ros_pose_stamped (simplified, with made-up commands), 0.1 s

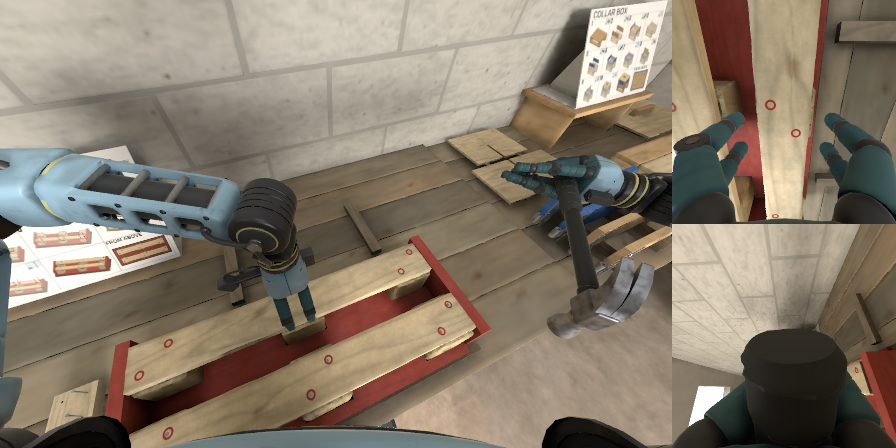R 503 -356 267, 41 91 -1, -5 1 -100, 0, tips 19 22 127, 19 31 141, -19 14 140, -19 -10 140. L 315 79 123, 0 0 -100, 93 38 0, 84, tips 19 50 131, 19 -50 131, -19 -50 131, -19 50 132. Base. Head 0 50. Camera 130 -2 554, 63 0 -77, 0 -100 0
right_pose: {position: {x: 0.5027, y: -0.3557, z: 0.2672}, orientation: {x: -0.692, y: 0.164, z: -0.131, w: 0.691}}
right_gripper: {position: 0.0000}
right_thumb: {thumb_x: 0.0186, thumb_y: 0.0222, thumb_z: 0.1275}
right_index: {index_x: 0.0186, index_y: 0.0315, index_z: 0.1412}
right_middle: {middle_x: -0.0186, middle_y: 0.0140, middle_z: 0.1404}
right_ring: {ring_x: -0.0186, ring_y: -0.0099, ring_z: 0.1397}
left_pose: {position: {x: 0.3147, y: 0.0790, z: 0.1233}, orientation: {x: 0.558, y: 0.830, z: -0.001, w: 0.002}}
left_gripper: {position: 0.0843}
left_thumb: {thumb_x: 0.0185, thumb_y: 0.0502, thumb_z: 0.1315}
left_index: {index_x: 0.0186, index_y: -0.0503, index_z: 0.1310}
left_middle: {middle_x: -0.0186, middle_y: -0.0501, middle_z: 0.1313}
left_ring: {ring_x: -0.0186, ring_y: 0.0498, ring_z: 0.1315}
base: {forward: 0.0000, left: 0.0000, turn_left: 0.000}
head: {pan: 0.002, tilt: 0.880}

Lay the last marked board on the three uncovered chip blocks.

right_pose: {position: {x: 0.5023, y: -0.3555, z: 0.2681}, orientation: {x: -0.693, y: 0.178, z: -0.116, w: 0.689}}
right_thumb: {thumb_x: 0.0186, thumb_y: 0.0559, thumb_z: 0.0900}
right_index: {index_x: 0.0186, index_y: -0.0295, index_z: 0.1202}
right_middle: {middle_x: -0.0186, middle_y: 0.0032, middle_z: 0.1383}
right_ring: {ring_x: -0.0186, ring_y: -0.0099, ring_z: 0.1392}
left_pose: {position: {x: 0.3170, y: 0.0831, z: 0.1241}, orientation: {x: 0.558, y: 0.830, z: -0.001, w: 0.002}}
left_gripper: {position: 0.0794}
left_thumb: {thumb_x: 0.0185, thumb_y: 0.0453, thumb_z: 0.1314}
left_index: {index_x: 0.0186, index_y: -0.0449, index_z: 0.1310}
left_middle: {middle_x: -0.0186, middle_y: -0.0452, middle_z: 0.1309}
left_ring: {ring_x: -0.0186, ring_y: 0.0456, ring_z: 0.1315}
head: {pan: 0.000, tilt: 0.881}
